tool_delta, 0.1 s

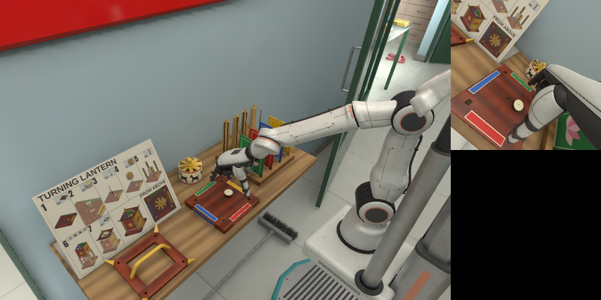R 37 871 902, 0 100 0, -85 0 53, 100, tips 21 -16 175, 22 149 176, 8 61 108, -14 57 94, -30 55 85. Base. Camera 948, 2 61 79, 100 -3 0

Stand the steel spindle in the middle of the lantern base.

R499500498500500500498t500505501i500497501m500500498r500500500l500500500 B500500500
